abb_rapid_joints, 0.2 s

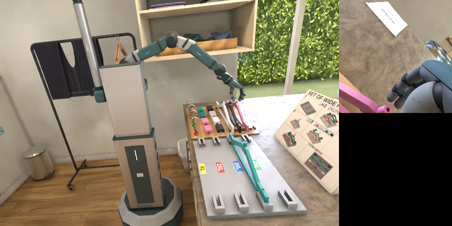R joints 96 60 71 11 -8, -1 -713 143, -8 1 -100, 1 -100 -1, 22, tips 15 28 125, 21 65 125, 4 65 125. Torso joints 852. Base. Camera -1213 -324 603, 92 6 -39, 2 -99 -10
MoveAbsJ [95.7,60.4,71.3,11.4,-7.6], vmax, fine, tool0;
g_MoveTo 22.4;
Set_thumb [15.3,27.7,124.6];
Set_index [21.0,64.9,124.9];
Set_middle [3.9,65.3,125.1];
Set_torso [852.1];
Set_base [0.0,0.0,0.0];

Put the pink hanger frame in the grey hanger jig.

MoveAbsJ [95.7,62.7,70.4,10.0,-7.5], vmax, fine, tool0;
g_MoveTo 22.2;
Set_thumb [15.5,27.8,124.6];
Set_index [21.1,64.9,124.9];
Set_middle [4.0,65.2,125.2];
Set_base [0.2,0.0,0.0];
